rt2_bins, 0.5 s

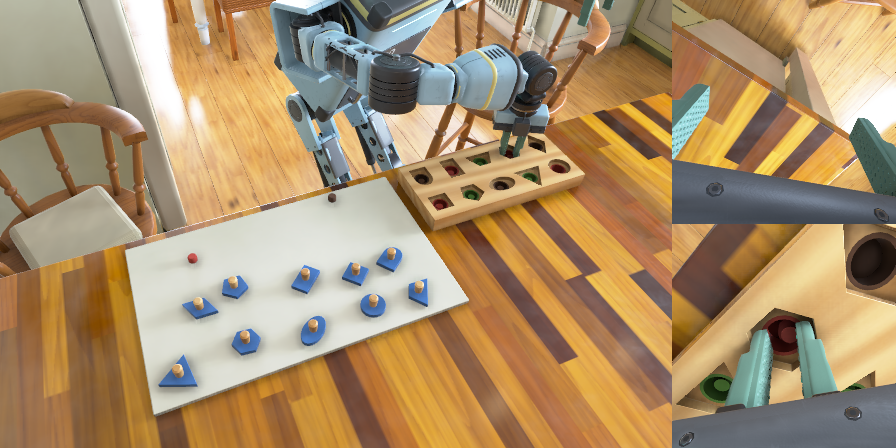R 534 -57 41, 0 0 -100, 79 62 0, 20. L 487 291 246, 0 0 -100, 0 100 0, 110. Base. Camera 951 -1018 853, -49 46 -74, 69 73 0

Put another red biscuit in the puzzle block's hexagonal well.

0 128 128 145 124 127 124 254 128 128 128 128 128 128 0 128 128 128
